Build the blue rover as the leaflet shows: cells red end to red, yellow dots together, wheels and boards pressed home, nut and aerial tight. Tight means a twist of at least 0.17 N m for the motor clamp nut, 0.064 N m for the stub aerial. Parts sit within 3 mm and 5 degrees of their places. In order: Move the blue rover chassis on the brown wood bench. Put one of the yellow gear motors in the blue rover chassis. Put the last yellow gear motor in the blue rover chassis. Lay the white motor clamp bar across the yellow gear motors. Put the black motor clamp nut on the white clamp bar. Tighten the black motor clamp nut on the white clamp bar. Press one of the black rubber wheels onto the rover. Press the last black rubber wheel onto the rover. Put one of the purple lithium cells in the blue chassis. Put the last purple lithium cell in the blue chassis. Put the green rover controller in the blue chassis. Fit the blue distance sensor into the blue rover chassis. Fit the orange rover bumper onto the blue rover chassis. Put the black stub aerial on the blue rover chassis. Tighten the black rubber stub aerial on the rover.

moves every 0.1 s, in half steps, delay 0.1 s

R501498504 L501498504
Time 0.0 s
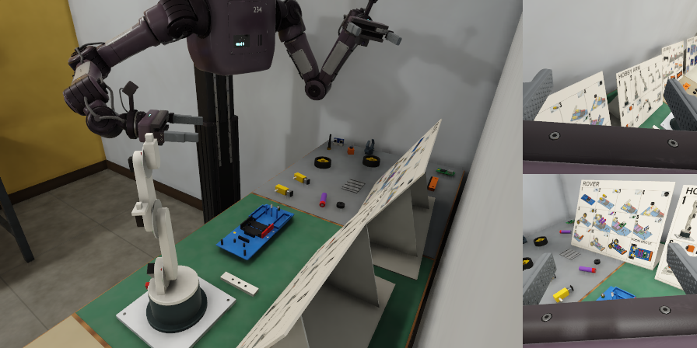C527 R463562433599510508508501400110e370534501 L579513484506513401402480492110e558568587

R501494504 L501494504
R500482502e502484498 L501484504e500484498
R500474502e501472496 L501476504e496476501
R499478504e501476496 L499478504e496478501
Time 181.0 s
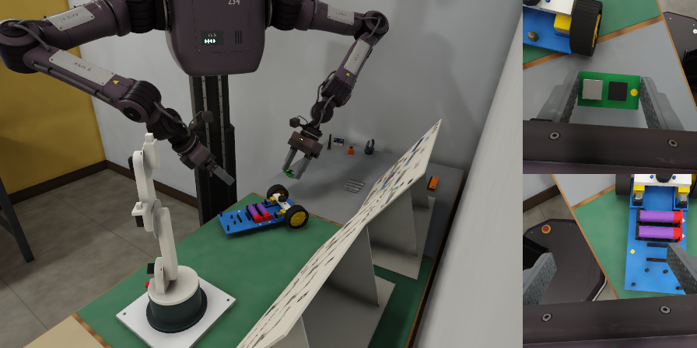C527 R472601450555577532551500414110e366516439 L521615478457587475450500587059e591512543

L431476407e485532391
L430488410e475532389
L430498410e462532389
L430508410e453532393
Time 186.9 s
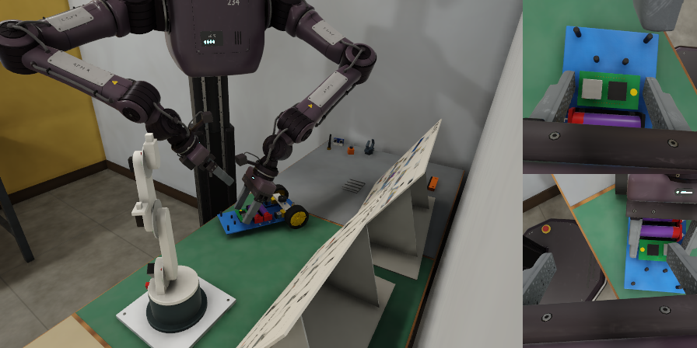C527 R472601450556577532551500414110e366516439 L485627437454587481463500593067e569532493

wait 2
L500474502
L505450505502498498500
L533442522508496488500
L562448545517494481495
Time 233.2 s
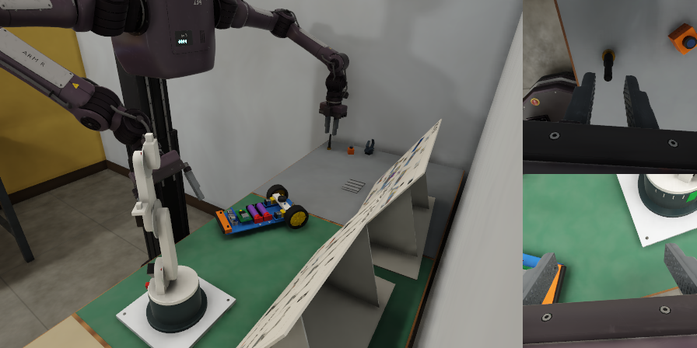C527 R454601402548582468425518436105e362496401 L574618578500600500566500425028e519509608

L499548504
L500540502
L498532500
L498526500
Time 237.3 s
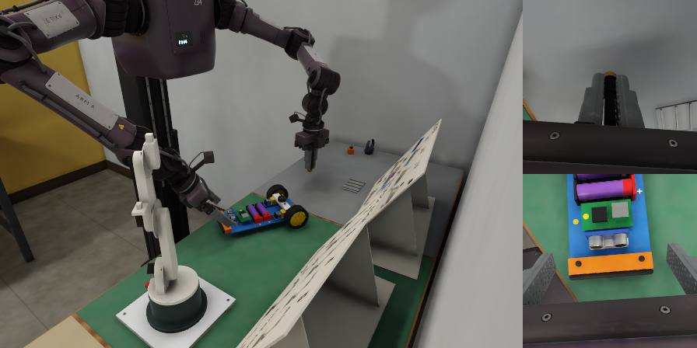C527 R474621432558578523537500407110e387512391 L540617491500600501579500561011e533524560

L456500397498450498500e480506394
L458502396500448500500e465516395
L459506402500444500500e456518398
L461510412498442498500
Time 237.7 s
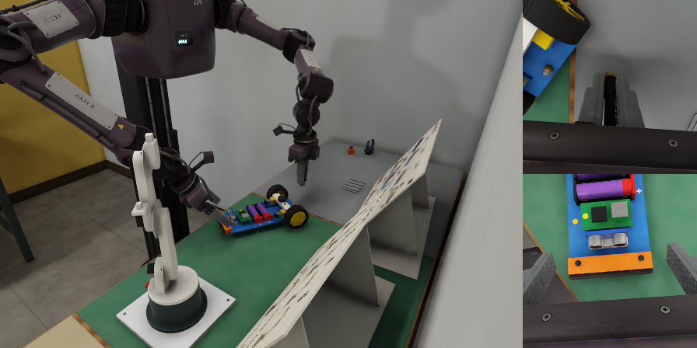C527 R474621432558578523537500407110e387512391 L530618467500600501550499587011e529526536

L475510442498452498500
L486510472498468498500
L495506493498484500500
hold
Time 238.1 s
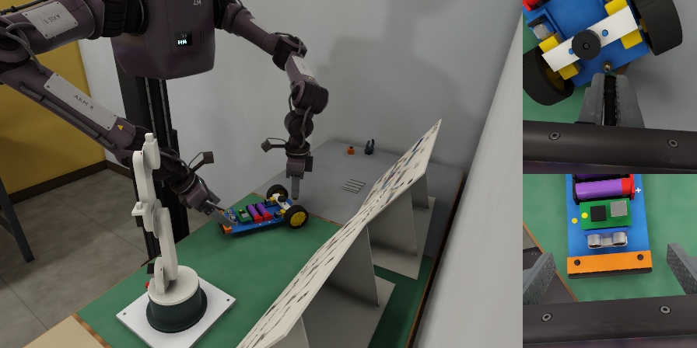C527 R474621431558578523537500407110e387512391 L524620452501600500516499599011e521529523

hold
L500498502500500500500
hold
hold
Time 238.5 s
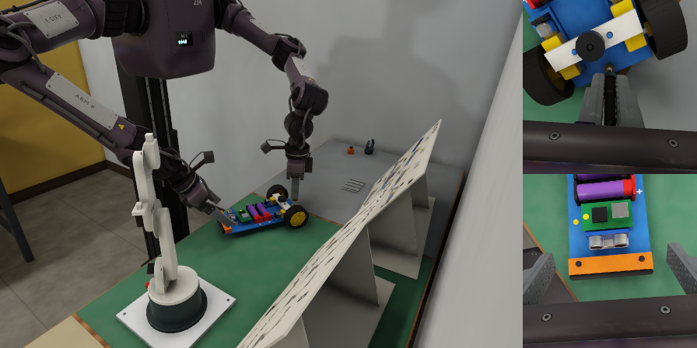C527 R474621432558578523537500407110e387512391 L524621452500600500514500599011e521529522

hold
hold
R499498504 L501498506
hold
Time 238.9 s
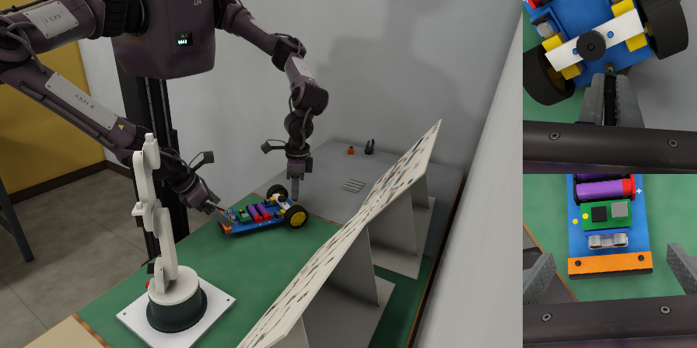C527 R474621432558578523537500407110e387512391 L524621452500600500514500599011e521529522

R499498504
hold
L499498504
hold
R505506505
R516520509 L498498502
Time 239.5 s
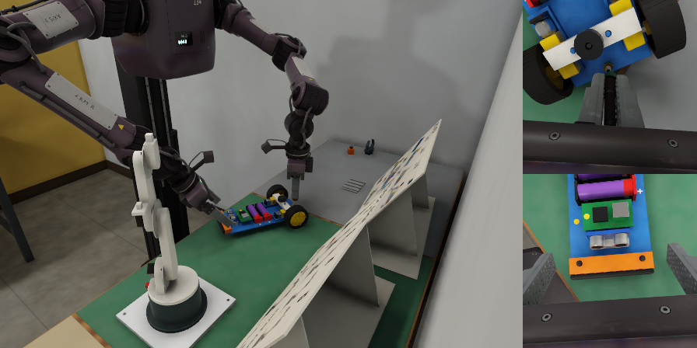C527 R474621432558578523537500407110e387512391 L525621453500600500514500599011e521529523

R523532512500498500500
R527536513
R525532514
R521528512
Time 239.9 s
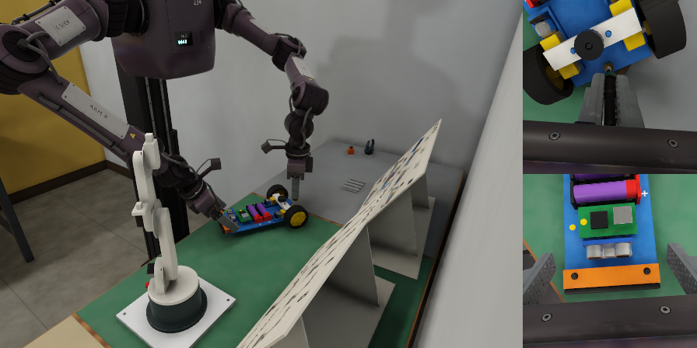C527 R479628434558578524538500408110e394517391 L525621452500600500514500599011e521529523

R514518508
R505506505
hold
R498498502500500500475
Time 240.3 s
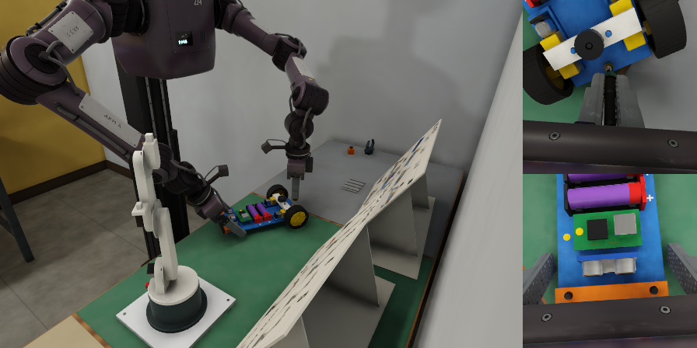C527 R482632435558578524538500408110e399521391 L525621452500600500514500599011e521529523

hold
R500498502
hold
hold
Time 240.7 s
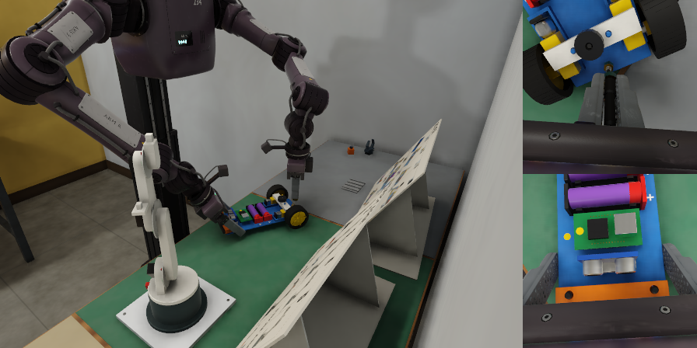C527 R482632435558578524538500408100e399521391 L525621452500600500514500599011e521529523

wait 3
L498500502
L496504503500498498500
L496508503
L496508501
L498508502
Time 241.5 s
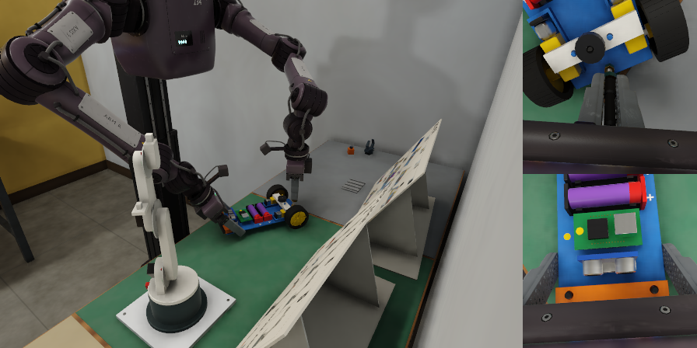C527 R482632435558578524538500408099e399521391 L524622452501600500513500599011e521530522

L499510504
L499510504
L499498504
hold
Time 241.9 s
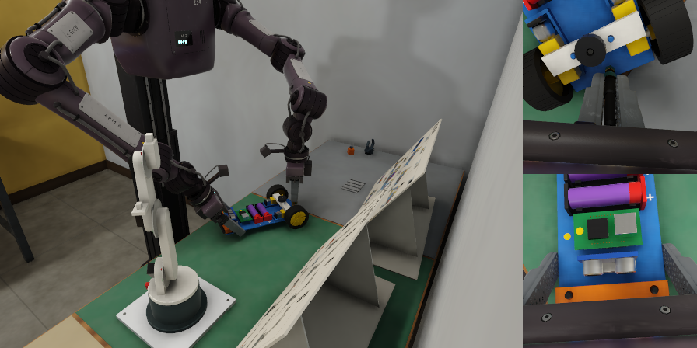C527 R482632435558578524538500408099e399521391 L524623452501600500513500599011e520530522

hold
L498498502
hold
hold
L498492502
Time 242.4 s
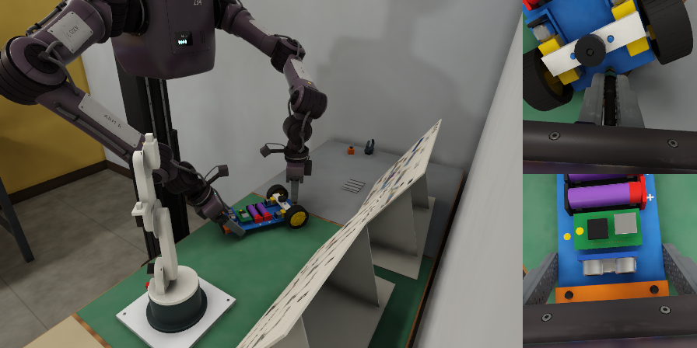C527 R482632435558578524538500408099e399521391 L524623452501600500513500599011e520530522

L498488502
L498490502
hold
hold
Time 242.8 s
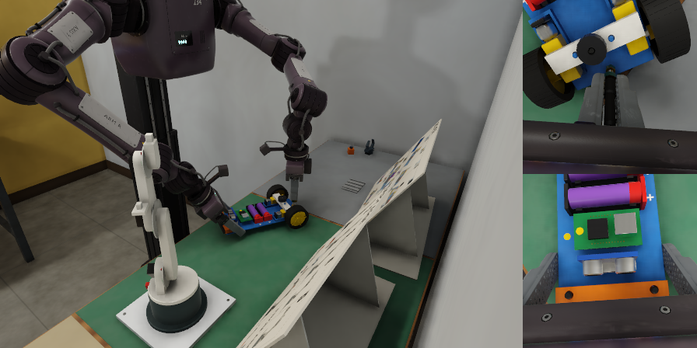C527 R482632435558578524538500408099e399521391 L524622452501600500513500599011e520530522

hold
L501500504
L501504504
L499508504500500502500
L499510504
L498510502
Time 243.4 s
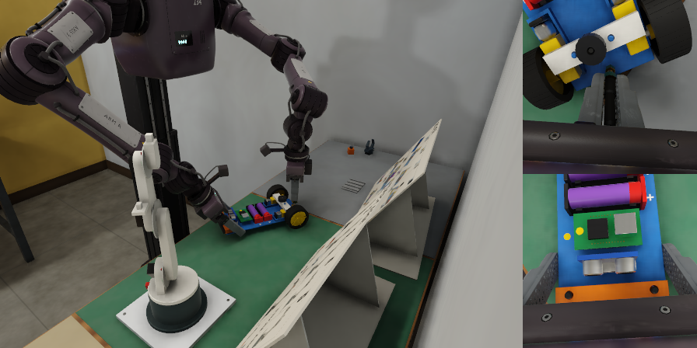C527 R482632435558578524538500408099e399521391 L524623452501600500513499599011e520530522

L498498502
hold
hold
hold
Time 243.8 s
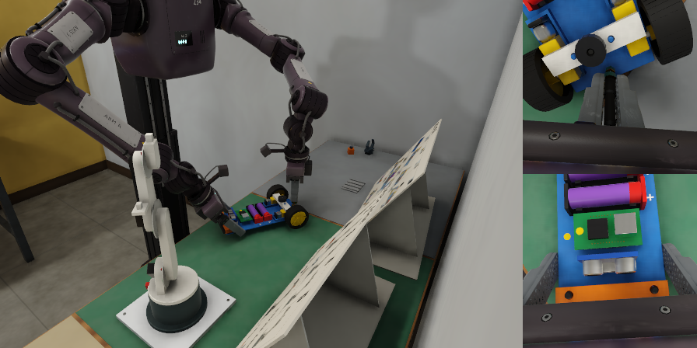C527 R482632435558578524538500408099e399521391 L524623452500600501513499599011e520530522

hold
hold
L499492504500500498500
L499486504
hold
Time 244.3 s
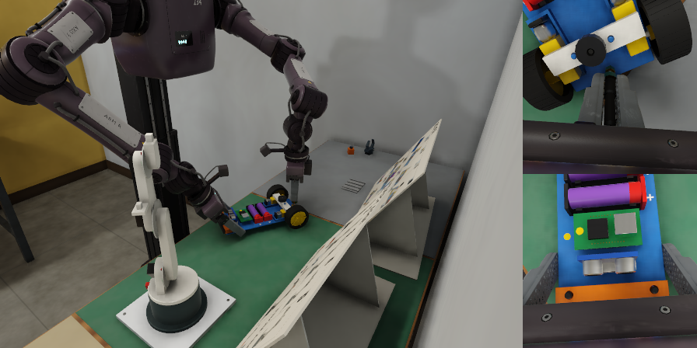C527 R482632435558578524538500408099e399521391 L524622452501600500513499599011e520530522

hold
hold
hold
L498502502500502500500
L498506500
